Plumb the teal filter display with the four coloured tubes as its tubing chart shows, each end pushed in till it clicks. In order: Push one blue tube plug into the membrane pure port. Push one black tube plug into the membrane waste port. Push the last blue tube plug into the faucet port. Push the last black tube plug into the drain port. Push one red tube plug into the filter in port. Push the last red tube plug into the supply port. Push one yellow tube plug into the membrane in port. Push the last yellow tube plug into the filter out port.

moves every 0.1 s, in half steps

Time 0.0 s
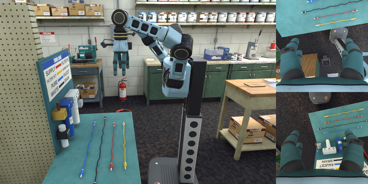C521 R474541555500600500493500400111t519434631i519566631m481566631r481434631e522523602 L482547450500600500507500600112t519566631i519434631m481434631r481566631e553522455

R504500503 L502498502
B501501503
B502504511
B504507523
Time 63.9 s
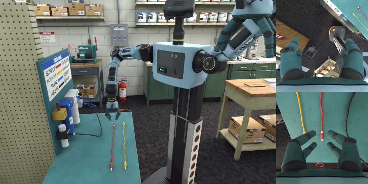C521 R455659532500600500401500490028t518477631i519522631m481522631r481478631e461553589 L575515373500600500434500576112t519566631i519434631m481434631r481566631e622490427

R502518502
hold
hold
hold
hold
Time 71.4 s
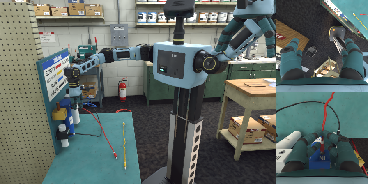C521 R407618495503600501512500401000t519494632i519507631m481512630r481490630e448548557 L576515373500600500434500576112t519566631i519434631m481434631r481566631e622490427

R482498500
R476498501
R474500499
R476500501
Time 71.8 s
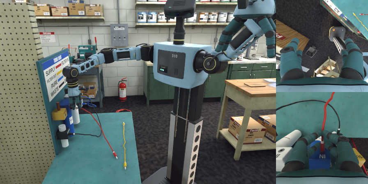C521 R405618495504600501512501401000t519494632i519507631m481512630r481490630e448549555 L576515373500600500434500576112t519566631i519434631m481434631r481566631e622490427

R476502501
hold
R484502502
hold
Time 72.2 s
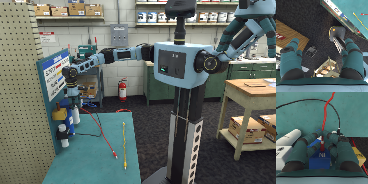C521 R404617495504600501512501401000t519494632i519507631m481512630r481490630e448549553 L577515373500600500434500576112t519566631i519434631m481434631r481566631e622490427

hold
R494502503
R503502504
R506502503
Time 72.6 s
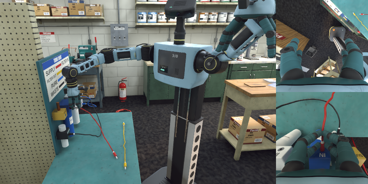C521 R404617495504600501512501401000t519494632i519507631m481512630r481490630e448549554 L577515373500600500434500576112t519566631i519434631m481434631r481566631e622490427

R506502503
hold
hold
hold
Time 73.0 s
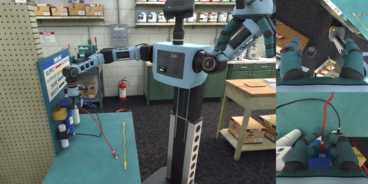C521 R404618495503600501512500401000t519494632i519507631m481512630r481490630e448549556 L575515373500600500434500576112t519566631i519434631m481434631r481566631e622490427

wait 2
Rt500528480i500462469m500462472r500537472
R502500502t500512491i500480486m500478487r500521488
Rt500491498i500505498m500500498r500498499
Rt500484500i500515500m500509501r500489501
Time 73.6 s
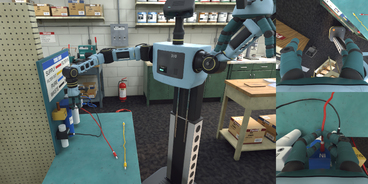C521 R404618495503600501512500401000t519492630i519507630m481513630r481489630e448549556 L576515373500600500434500576112t519566631i519434631m481434631r481566631e622490427

R500500500t500483500i500518501m500510501r500487501
Rt500489501i500514502m500510501r500488501
R500498500t500497501i500505501m500505501r500495501
R502494502t500501500m500501500r500499500
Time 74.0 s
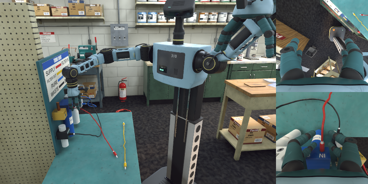C521 R404618495503600501512500401030t519477631i519523631m481523631r481477631e448549555 L576515373500600500434500576112t519566631i519434631m481434631r481566631e622490427

R508478503r500501500
R523460503500500502500
R553448503m500499500r500501500e502472534
R583448503500496500500
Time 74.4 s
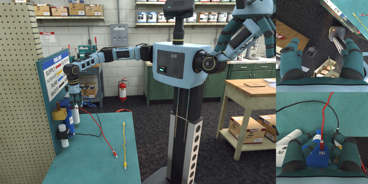C521 R408612495502600501512501401028t519478631i519522631m481523631r481477631e448546559 L575515373500600500434500576112t519566631i519434631m481434631r481566631e622490427

R604472492500474500500
R608502480500450500500
R597530469500432500500
R580546463502422498500
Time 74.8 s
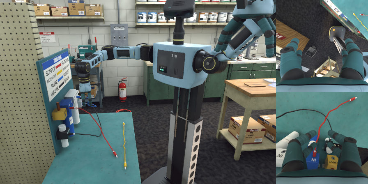C521 R425611492501600501534501406028t519478631i519522631m481522631r481478631e449545564 L576515374500600500434500576112t519566631i519434631m481434631r481566631e622490427

R564552463500420498500
R554552467500420498500
R550552469498420500500e496512470
R547550472500420500500
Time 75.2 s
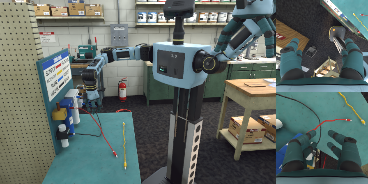C521 R435620486501600502574501433028t519478631i519522631m481522631r481478631e448548559 L575515373500600500434500576112t519566631i519434631m481434631r481566631e622490427

R543550472498420500500
R542550468498420500500
R540552466498420500500
R540552464498420500500
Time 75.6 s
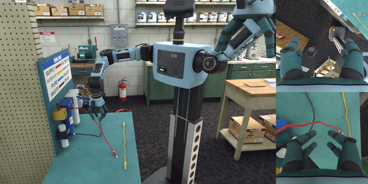C521 R442629480500600502597501475028t519478631i519522631m481522631r481478631e448551553 L576515373500600500434500576112t519566631i519434631m481434631r481566631e622490427

R540552464500420500500
R543554462498420500500
R547558457498420500500e507524445
R552562451498422500500e511528434
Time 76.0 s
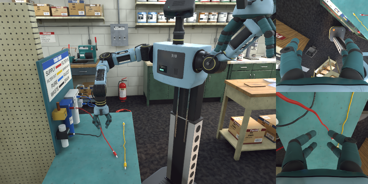C521 R449639473499600501597500523028t519478631i519522631m481522631r481478631e449556544 L576515373500600500434500576112t519566631i519434631m481434631r481566631e622490427

R556566448498428500500e517532427
R560566448498440500500
R555558454498462500500
R546546464498482500500
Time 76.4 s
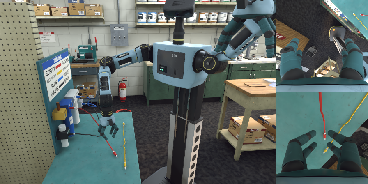C521 R459650464499600501582500557028t519478631i519522631m481522631r481478631e452562532 L576515373500600500434500576112t519566631i519434631m481434631r481566631e622489427

R530528480
hold
hold
hold
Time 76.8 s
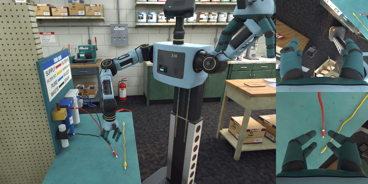C521 R462654461499600500581500559028t519478631i519522631m481522631r481478631e454564529 L576515373500600500434500576112t519566631i519434631m481434631r481566631e622489427

hold
hold
R504512501507500505500
R506524499515500510500
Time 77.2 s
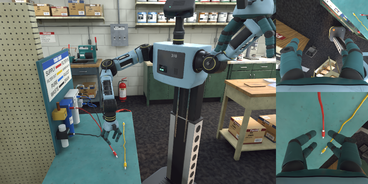C521 R462654461499600501581500559028t519478631i519522631m481522631r481478631e454564528 L576515373500600500434500576112t519566631i519434631m481434631r481566631e622489427

R512540498524502517500
R514546496531502522500
R512552498527502521500
R508554501518500516500
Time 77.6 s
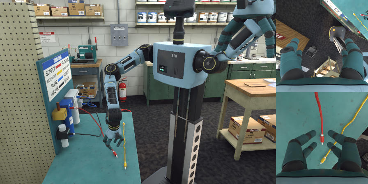C521 R464663461487597519581499558028t519478631i519522631m481522631r481478631e461569517 L576515373500600500434500576112t519566631i519434631m481434631r481566631e622489427

R503548506509500509500
R499538508
R499522508
hold
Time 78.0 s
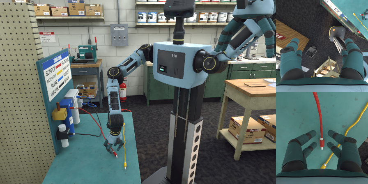C521 R464669462485596522581500558028t519478631i519522631m481522631r481478631e466573513 L576515373500600500434500576112t519566631i519434631m481434631r481566631e622489427

hold
R500500502
hold
hold
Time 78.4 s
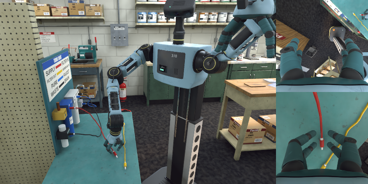C521 R464670462485596521581500558028t519478631i519522631m481522631r481478631e466574513 L576515373500600500434500576112t519566631i519434631m481434631r481566631e622489427

R499508504
R497516506t500504500i500494500m500495500r500505500
R497520506
R497518506t500504500m500495500r500505500
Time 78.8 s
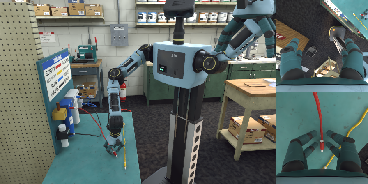C521 R464672462485597521581500558020t519482631i519518631m481518631r481481631e467575513 L576515373500600500434500576112t519566631i519434631m481434631r481566631e622489427

R499512504500498500500i500495498m500495498r500505498
Rt500510497i500484494m500484494r500516494
Rt500503499i500494498m500495498r500505498
Rt500507497i500488495m500488496r500512496
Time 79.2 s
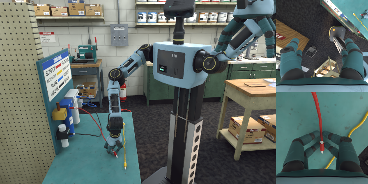C521 R463674462485596521581500559005t519487629i519509628m481513629r481487629e468576513 L576515373500600500434500576112t519566631i519434631m481434631r481566631e622489427

Rt500514493i500478488m500474487r500526487
Rt500525486i500466475m500462473r500539473
Rt500525485i500465473m500461471r500539471
Rr500539471
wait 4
R500482502
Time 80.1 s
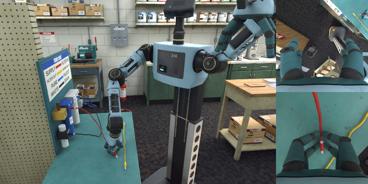C521 R463674462485596521581500559002t519488629i519506628m481511629r481488629e468576513 L576515373500600500434500576112t519566631i519434631m481434631r481566631e622489427

R501462504500504500500e480474503
R501434504500516500500
R497412508498530498500
R491398511494548497500
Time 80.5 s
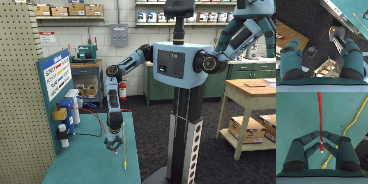C521 R464664463486597522585500552002t519488629i519506628m481511629r481488629e463570515 L576515373500600500434500576112t519566631i519434631m481434631r481566631e622490427

R484394514492562497500
R476400519492572497500
R468408520492576497500
R463418523492576497500e468462551 L501498504
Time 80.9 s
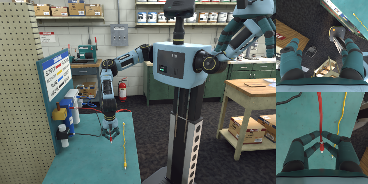C521 R460647465496598520599501516001t519488629i519506628m481511629r481488629e455562524 L576515373500600500434500576112t519566631i519434631m481434631r481566631e622490427

R459426524492576499500
R455432522492576501500
R453438522492576501500
R451442523490574503500
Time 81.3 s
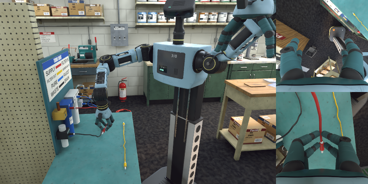C521 R454636468503599515597501476001t519488629i519506627m481511629r481488629e451557533 L576515373500600500434500576112t519566631i519434631m481434631r481566631e622490427

R448446521490574503500i500467474
R448446521493574505500
R446444519493576505500e491472538
R444442519493574507500
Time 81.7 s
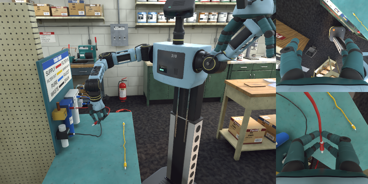C521 R445627471506600508577501436001t519488629i519506627m481511629r481488629e448553542 L576515373500600500434500576112t519566631i519434631m481434631r481566631e622490427

R442440518493574507500
R436440519495574509500
R425444516497574508500
R415468513497568508500
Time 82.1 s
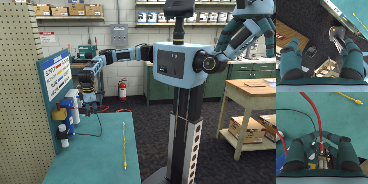C521 R432616474503600502536501407001t519488629i519506627m481511629r481488629e448549547 L576515373500600500434500576112t519566631i519434631m481434631r481566631e622490427

R410492506497558508500
R421512500499538506500
R439522498
R466518499500506502500
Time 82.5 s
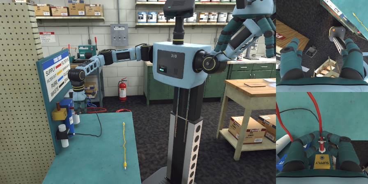C521 R418616474500600500510500400001t519488629i519506627m481511629r481488629e448550544 L575515373500600500434500576112t519566631i519434631m481434631r481566631e622490427

R486510502
hold
hold
hold
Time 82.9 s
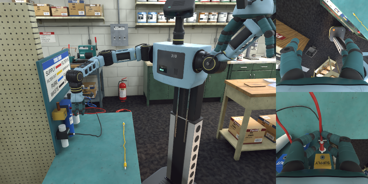C521 R416617474500600501509501400001t519488629i519506627m481511629r481488629e448550543 L576515373500600500434500576112t519566631i519434631m481434631r481566631e622490427

R500500502
hold
hold
hold
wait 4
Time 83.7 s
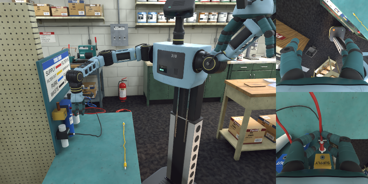C521 R416618474500600501510501400001t519488629i519506627m481511629r481488629e448550543 L576515373500600500434500576112t519566631i519434631m481434631r481566631e622490427

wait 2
R494500501498500502500
R488500500499502504500
R482502498499502506500
R477502497499502506500
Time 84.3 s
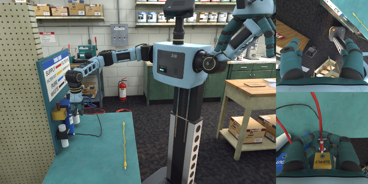C521 R414618473498600500509500400001t519488629i519506627m481511629r481488629e448550542 L576515373500600500434500576112t519566631i519434631m481434631r481566631e622490427

R478500499
R480498501
R484498500
R488498500498500502500
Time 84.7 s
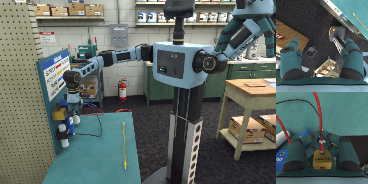C521 R410618473496600500508500400001t519488629i519506627m481511629r481488629e448551540 L576515373500600500434500576112t519566631i519434631m481434631r481566631e622490427

R490498501
R492498501
hold
R496500503
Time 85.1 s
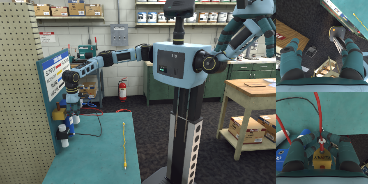C521 R409618473496600499508500400001t519488629i519506627m481511629r481488629e448551539 L576515374500600500434500576112t519566631i519434631m481434631r481566631e622490427

hold
hold
hold
R490498501
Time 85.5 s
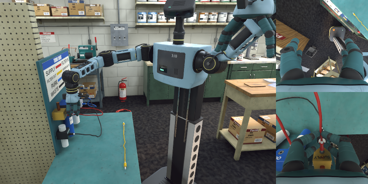C521 R409618473495600499508500400001t519488629i519506627m481511629r481488629e448551539 L576515373500600500434500576112t519566631i519434631m481434631r481566631e622490427

R482498500
R476500499
R476500499
R478500501
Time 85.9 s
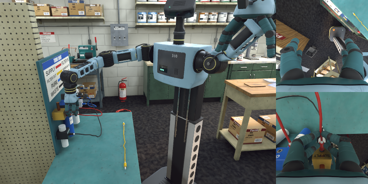C521 R407618472496600499508500400001t519488629i519506627m481511629r481488629e449551537 L576515373500600500434500576112t519566631i519434631m481434631r481566631e622490427

R478500501
hold
hold
hold
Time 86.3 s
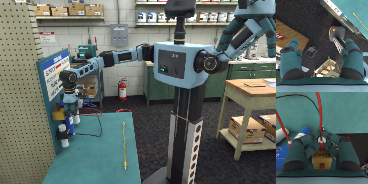C521 R406618472496600499508500400001t519488629i519506627m481510629r481488630e449551535 L577515374500600500434500576112t519566631i519434631m481434631r481566631e622489427

hold
R494500503
R503500504e495490507
R504500503
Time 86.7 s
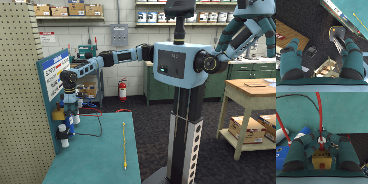C521 R406618472495600499508500400001t519488629i519506627m481511629r481488630e449551536 L576515373500600500434500576112t519566631i519434631m481434631r481566631e622489427

R506500503500500500500
hold
hold
hold
Rm500463472
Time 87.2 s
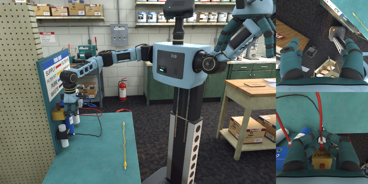C521 R406618472495600499508500400001t519488629i519506627m481511629r481488630e448550538 L575515373500600500434500576112t519566631i519434631m481434631r481566631e622490427

R502500502t500518491i500476484m500471482r500530481
Rt500503499i500497498m500492496r500509496
Rt500491502i500514503m500509501r500492501
R500500502t500489502i500517503m500512502r500490501
Rt500488502i500518503m500513502r500489501
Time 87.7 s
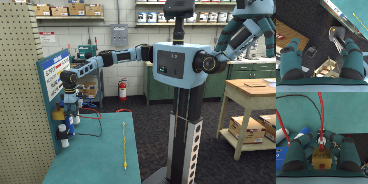C521 R406618472496600499508500400021t519480631i519518630m481518630r481481630e449550537 L576515373500600500434500576112t519566631i519434631m481434631r481566631e622490427

R498498500t500495501i500509502m500508502r500493501
R502494502i500502501m500502501r500498501
R508480503t500501500m500499500
R523462505
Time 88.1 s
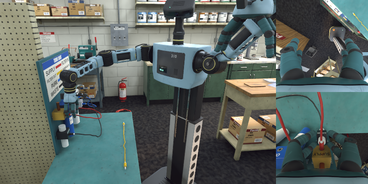C521 R407616472496600499508500400029t519477631i519523631m481523631r481477631e449550537 L576515373500600500434500576112t519566631i519434631m481434631r481566631e622490427

R550448510r500501500
R579444518500504500500
R604454541500516500500
R620468565500530498500
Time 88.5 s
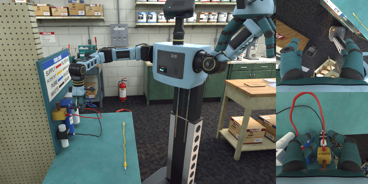C521 R420608476494600499503499400028t519478631i519522631m481522631r481477631e447546547 L576515373500600500434500576112t519566631i519434631m481434631r481566631e622490427

R620492587499546496500e508494608
R614512602499560496500e517498611
R605532609499570494500e524506606
R599548608499576494500e529508597
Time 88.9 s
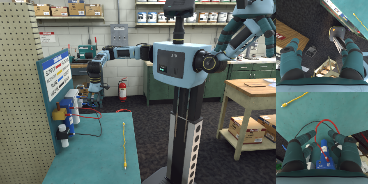C521 R439610493495600500468498405028t519478631i519522631m481522631r481478631e450546566 L576515374500600500434500576112t519566631i519434631m481434631r481566631e622489427

R592564601499578494500
R585574594499578494500
R578582589499578494500
R574586587499578494500
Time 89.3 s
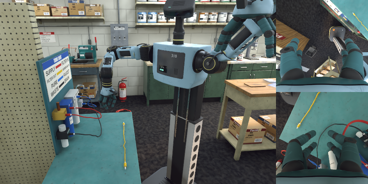C521 R453623509497600501429498430028t519478631i519522631m481522631r481478631e456548581 L576515373500600500434500576112t519566631i519434631m481434631r481566631e622490427

R570590590499578494500
R568594590497578496500
R568600590498572498500
R566604586498566498500
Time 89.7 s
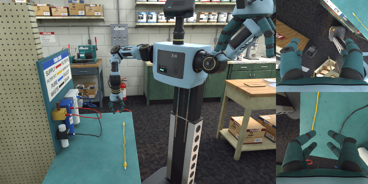C521 R464640524499600500405499468028t519478631i519522631m481522631r481478631e462550591 L576515374500600500434500576112t519566631i519434631m481434631r481566631e622490427

R560606575498552498500
R552602558498538498500
R537588537500522500500
R523570521500510500500
